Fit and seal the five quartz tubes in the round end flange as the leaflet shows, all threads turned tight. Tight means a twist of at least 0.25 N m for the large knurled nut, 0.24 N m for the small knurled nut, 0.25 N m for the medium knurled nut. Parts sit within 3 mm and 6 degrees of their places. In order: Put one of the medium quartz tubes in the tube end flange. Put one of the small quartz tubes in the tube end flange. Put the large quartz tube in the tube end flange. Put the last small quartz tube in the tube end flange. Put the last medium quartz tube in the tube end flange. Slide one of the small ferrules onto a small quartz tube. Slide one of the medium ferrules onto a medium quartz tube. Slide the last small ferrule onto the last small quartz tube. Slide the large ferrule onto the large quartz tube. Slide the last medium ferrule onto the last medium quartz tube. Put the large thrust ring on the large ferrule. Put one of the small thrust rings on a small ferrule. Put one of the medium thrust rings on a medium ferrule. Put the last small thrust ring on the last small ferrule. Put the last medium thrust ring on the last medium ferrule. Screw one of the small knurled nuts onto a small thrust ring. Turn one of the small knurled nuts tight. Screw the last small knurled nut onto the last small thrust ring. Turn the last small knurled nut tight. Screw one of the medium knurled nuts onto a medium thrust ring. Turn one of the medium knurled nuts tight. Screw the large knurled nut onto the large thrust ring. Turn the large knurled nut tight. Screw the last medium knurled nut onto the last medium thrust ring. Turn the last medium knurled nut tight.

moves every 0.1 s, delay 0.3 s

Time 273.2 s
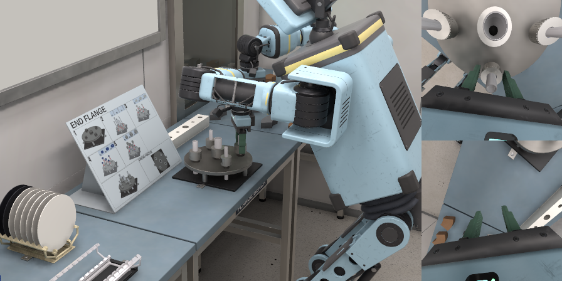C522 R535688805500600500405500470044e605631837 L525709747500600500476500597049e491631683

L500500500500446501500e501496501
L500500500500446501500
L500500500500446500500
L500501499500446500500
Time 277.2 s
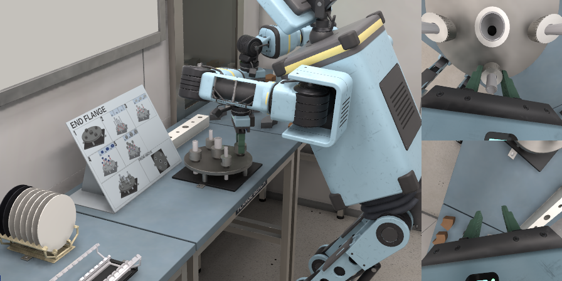C522 R535688805500600500405500470044e605631837 L525709747500600500500500600039e491631683

L501500500500554500500
L501500500500554500500e500498500
L501500500500554500500
L501500500500554500500
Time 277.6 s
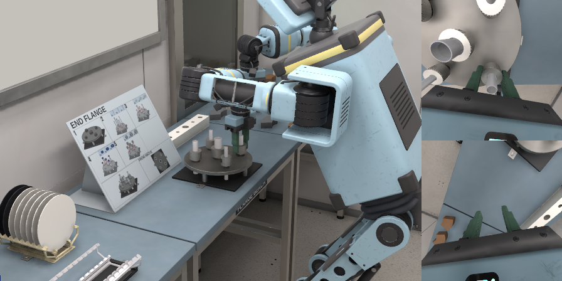C522 R535688805500600500405500470044e605631837 L525709748500600500572500569039e491632682

L500500500500551500500
L500500500500531500500
L500500500500511500500
hold
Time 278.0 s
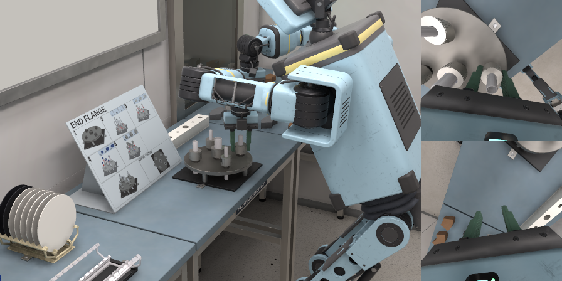C522 R535688805500600500405500470044e605631837 L525709748500600500600500495039e491632683

hold
L500500500500500500510
hold
hold
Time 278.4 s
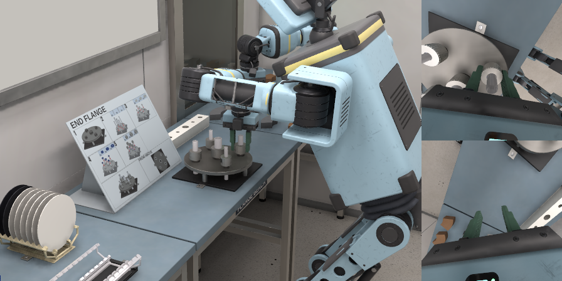C522 R535688805500600500405500470044e605631837 L525709748500600500595500468039e491632682

hold
L500500500500488500500
L500500500500467500500e500497500
L500500500500452500500
